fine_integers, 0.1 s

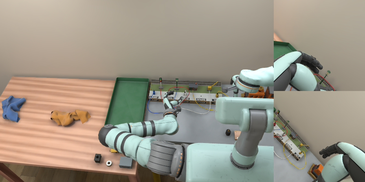R 403 -40 327, 0 0 -100, 100 0 0, 81, tips 13 -10 103, 18 89 104, 3 90 105. L 506 203 163, 79 -58 -19, -60 -80 0, 44, tips 13 -11 105, 18 -68 105, 3 -68 106. Camera -347 192 1236, 62 16 -77, 11 -99 -11
40301,-3994,32722,22203,22212,-72,8060,1259,-1033,10330,1784,8897,10428,338,8962,10529,50550,20259,16335,20503,-6812,16887,4393,1276,-1106,10464,1790,-6753,10539,312,-6764,10559

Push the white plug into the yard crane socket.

done
